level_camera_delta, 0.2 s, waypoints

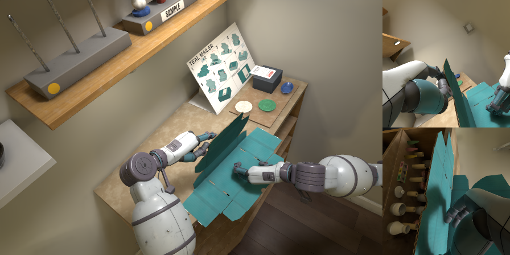R 122 840 510, -17 60 78, -98 -7 -17, 70, tips 21 13 153, 30 103 155, 6 103 154. L -69 673 479, 32 88 35, -59 48 -65, 0, tips 44 -95 117, 40 -137 149, 7 -50 80. Base. Camera 1722, -11 74 66, 99 14 0

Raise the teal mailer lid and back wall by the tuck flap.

R500506500500500497502t500500500i504503500m500500500 L535505470497501503500t500500500i500500501m500500500 B500500500
